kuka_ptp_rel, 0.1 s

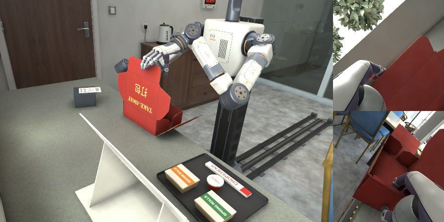R joints 37 29 -30 84 83 -85 -64, 540 -136 834, 0 15 -99, -2 99 15, 21, tips 16 36 121, 21 69 124, 4 73 124, -13 73 121, -28 74 109. L joints 56 15 -42 117 19 -100 42, 575 33 1077, 32 -6 -94, -93 18 -33, 96, tips 15 13 123, 21 -103 125, 4 -106 125, -12 -107 122, -28 -104 102. Torso joints 676. Base. Camera 1162 823 1366, -58 -69 -44, -78 62 6

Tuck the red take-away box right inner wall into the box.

R: PTP_REL {A1 0.07, A2 -0.08, A3 -0.18, A4 -0.14, A5 -0.27, A6 0.06, A7 -0.02}
R: GRIP(0.0)
R: SET_thumb({thumb_x -0.2, thumb_y 1.4, thumb_z 0.4})
R: SET_index({index_x 0.1, index_y -7.3, index_z -2.2})
R: SET_middle({middle_x 0.0, middle_y -4.0, middle_z -1.5})
R: SET_little({little_x 0.0, little_y -4.5, little_z 0.0})
L: PTP_REL {A1 0.00, A2 0.00, A3 0.00, A4 -0.05, A5 0.00, A6 0.04, A7 -0.01}
L: SET_index({index_x -0.1, index_y 1.1, index_z 0.0})
